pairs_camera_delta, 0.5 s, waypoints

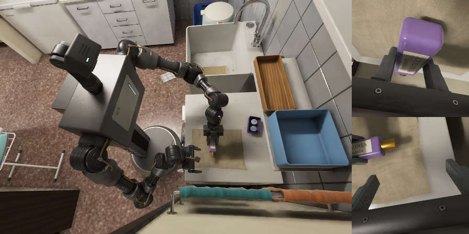R 128 242 906, 67 31 68, -2 92 -39, 110. L 223 159 992, 8 85 52, 99 -1 -12, 42. Base. Camera 1042, -12 -39 -91

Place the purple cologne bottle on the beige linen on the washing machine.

R: position x=+0 y=+0 z=+0 | L: position x=+2 y=+14 z=+22 rotation rx=-0.1 ry=+0.0 rz=-0.1 grip=-5 | base forward=+0 left=+0 turn_left=+0.0
